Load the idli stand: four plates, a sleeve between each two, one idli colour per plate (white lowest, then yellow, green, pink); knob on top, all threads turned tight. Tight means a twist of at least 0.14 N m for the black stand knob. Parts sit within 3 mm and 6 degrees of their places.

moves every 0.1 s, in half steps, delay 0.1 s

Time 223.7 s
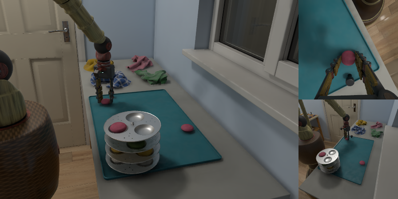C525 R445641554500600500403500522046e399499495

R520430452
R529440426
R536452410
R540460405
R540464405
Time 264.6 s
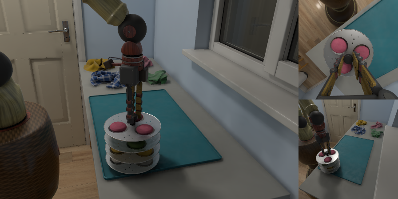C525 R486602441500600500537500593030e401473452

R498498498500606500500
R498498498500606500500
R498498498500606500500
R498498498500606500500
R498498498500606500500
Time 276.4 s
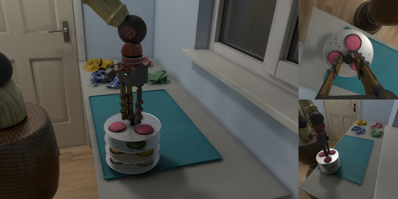C525 R486603441500600500425500566040e402473452

R498498500500392500500
R498498500500392500500
R496496501500398500487
R496496501502420500500
R498496500502446498500
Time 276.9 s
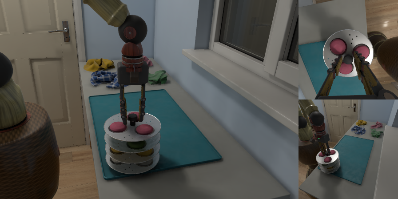C525 R486603441500600500403500475040e402473452

R498498500500472498500
hold
hold
R496496501
Re502510502
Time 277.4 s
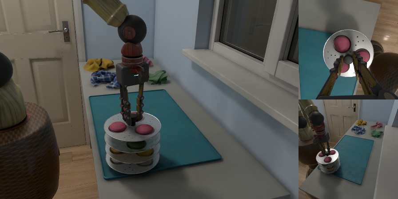C525 R486603441500600500413500451030e402473452

R496496501500500500495
hold
hold
R496496501500518500500
R496496501500540500500
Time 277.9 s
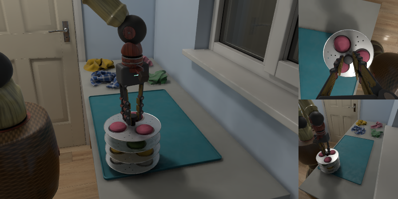C525 R486603441500600500413501451030e401473452

R496496501500570500500
R496496501500592500500
R496496501500604500500
R496496501500606500500
R498496500500608500500
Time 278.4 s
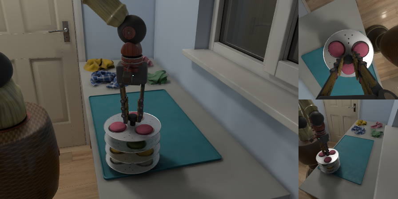C525 R486603441500600500401500515030e401473452

R498496500502608500500
R498496500502608500500
R498496500500606500500
R498496500500606500500
R498496500500608500500
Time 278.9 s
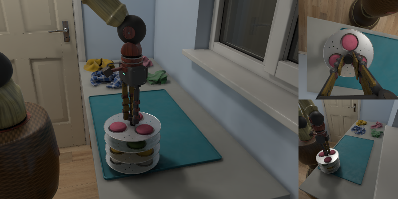C525 R486603441500600500458500591030e401473452

R498496500500608500500
R498496500500602500500
R498496500500578500500
R498496498500552498500
R498496498500538498500
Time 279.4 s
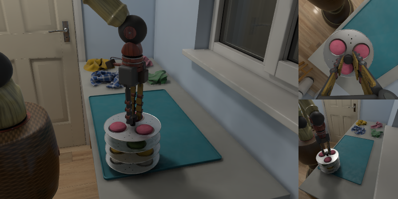C525 R486603441499600500545501589030e402473452

R498496498500536500500
R498496498500536500500
R498496498500534500500
R498496498500534500500
R498494498500536498500
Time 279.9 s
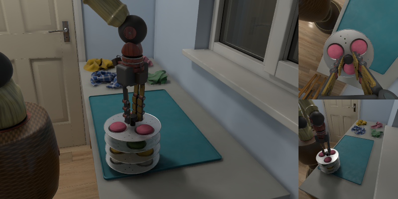C525 R486603441500600500572501569030e402473452

R498494498500536498500
R498496498500536500500
R498496500500496500500
hold
hold
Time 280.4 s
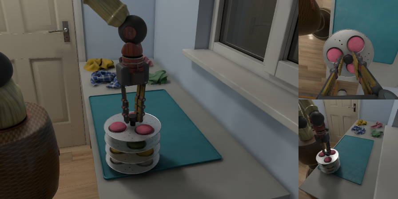C525 R486603441500600500586500551030e402473452

hold
hold
R498496498500516500500
R498496498500534500500
R498496498500540498500
R498496500500538498500
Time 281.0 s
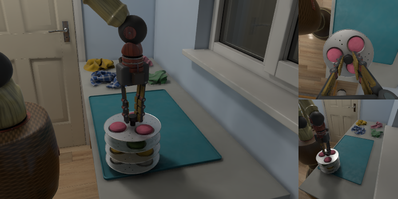C525 R486603441500600500589500545030e402473452

R496496501500536500500
R496496501500532500500
R496496501500526500500
R496496501500520500500
R496496499500514500500
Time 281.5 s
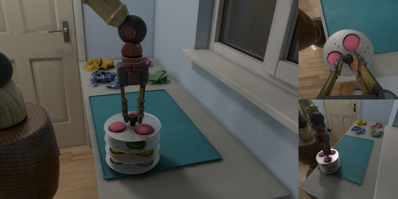C525 R486603441500600500598500517030e402473452

hold
hold
R496496501498498500516
R496496501498496500500
R496496501500496500500
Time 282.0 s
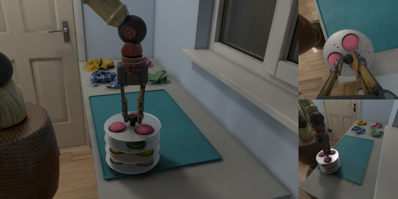C525 R486603441500600500599500512030e402473452

hold
hold
R500498500
hold
hold
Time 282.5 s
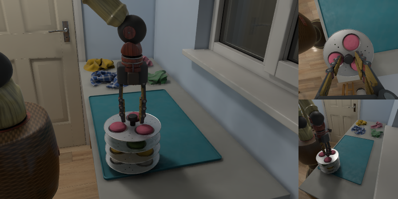C525 R486603441500600500599500514046e402473452

R496496501
hold
hold
R498486500e508488501
R498472500500500500540
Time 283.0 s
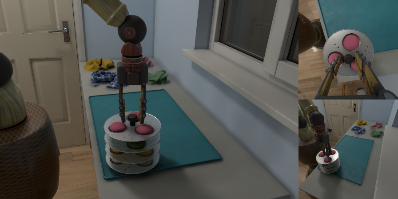C525 R486603441500600500599500514046e402473452

R497446505500500500540
R488430514500500500540
R478418537500500498540
R466422557500500500540
R462440568500500500540
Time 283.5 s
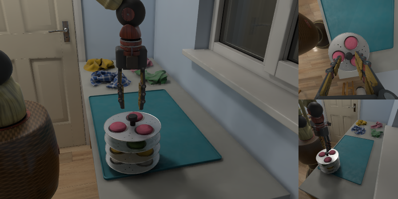C525 R484589445501600500599499514048e394467454

R465458565500500500540
R472474548500500502540
R483484530502500502540
R492492512502500502540
R496496503502500502540
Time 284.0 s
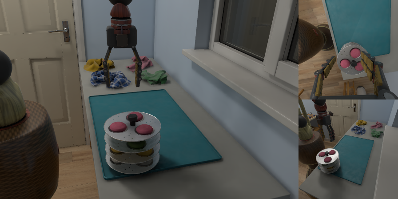C525 R476579459501600499599499514089e382464457

R498498498500500500534
hold
hold
hold
hold
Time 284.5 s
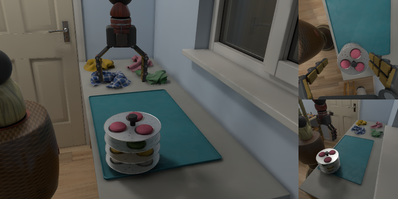C525 R476579459500600499599500514131e382464457

R503502493502498500500
R511508484502494500460
R521520470500490500460
R531528458500488500460
R539538446500486500500
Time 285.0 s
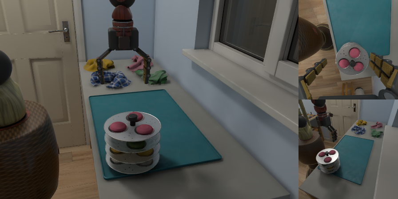C525 R479581456500600500598500518132e385465456

R546542439500482500500
R547546434498482500460
R545546437498482498460
R541544444498484498460
R532538453500486498460
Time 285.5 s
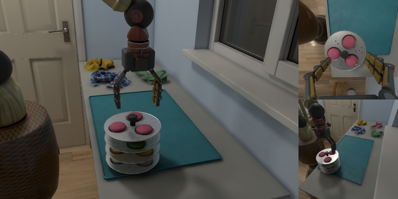C525 R491593441499600501594501533107e403470452

R519530472500492498466
R506520489497496496500
R498508498
hold
R498496500500500500500
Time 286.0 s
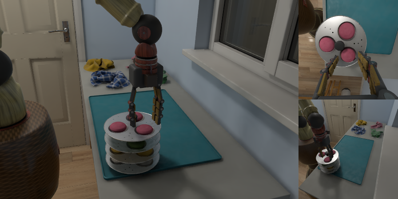C525 R496601434500600500592500539064e410474449

hold
hold
R498510500
R498522500
R498526500
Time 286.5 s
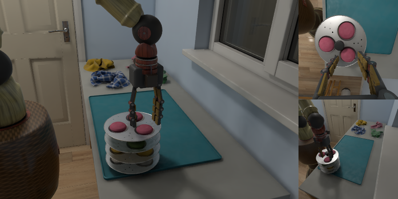C525 R496602434500600500592500539064e411474449

R498518500500500498480
R496508501
R496502501
R498498500500500500500
R498498500
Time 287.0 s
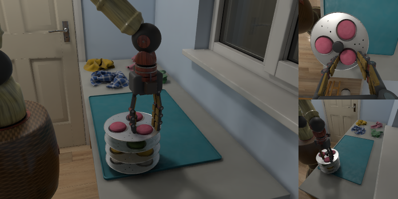C525 R496607434500600500592500539060e413476448

hold
R496500501500500500497
hold
hold
hold
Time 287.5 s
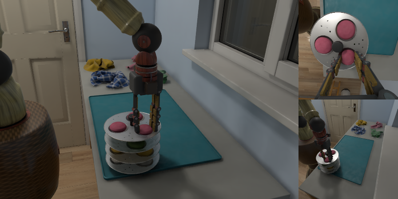C525 R497607434500600500592500539043e413476448

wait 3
R496494501
R496492501
R494492503
R493494505500500500519
R494498503
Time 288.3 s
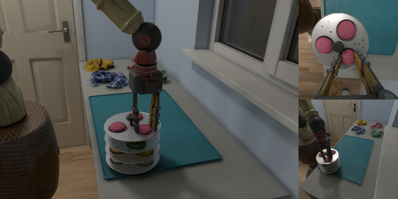C525 R496606434500600500592500539043e413475448

R496502501
R498502500
hold
hold
hold
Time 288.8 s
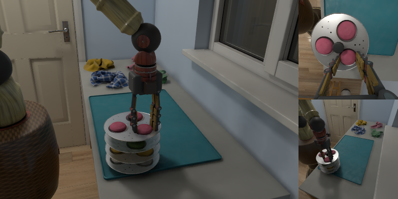C525 R496607434500600500592500539056e413476448

hold
hold
hold
R498484500
R496468501500500500540
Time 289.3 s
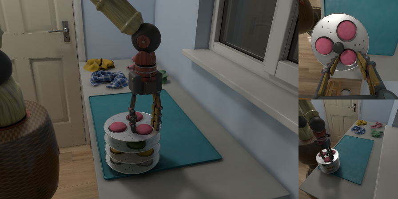C525 R496607434500600500592500539062e413476448

R493444505500500500540
R482426515500500500540
R464418535500500500540
R443426555500500500540
R431440568500500500540
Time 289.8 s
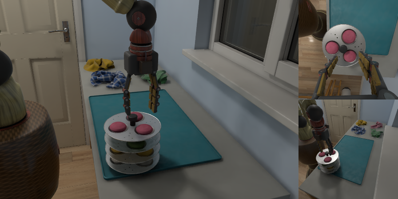C525 R491591439500600500592500539075e403470451

R426452573500500500540
R429462568500500502540
R437468558500500502535
R457476542
R472484525
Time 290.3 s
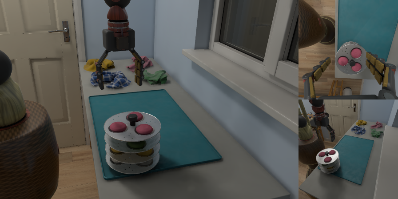C525 R474580456501600499592499539119e381464456

R488492510
hold
R500498498502500502500
R498498498
hold
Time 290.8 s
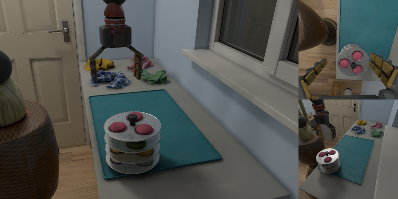C525 R472579458500600500592500539132e378464456

hold
hold
hold
hold
hold
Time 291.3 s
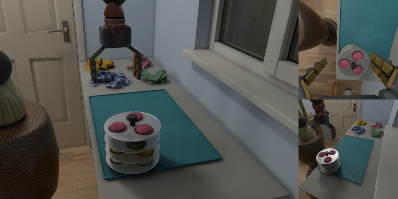C525 R471579458500600500592500539132e378464456

hold
hold
hold
hold
hold
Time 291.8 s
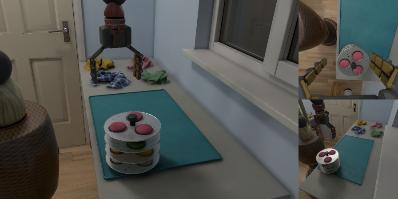C525 R471579458500600500592500539132e378464456

done
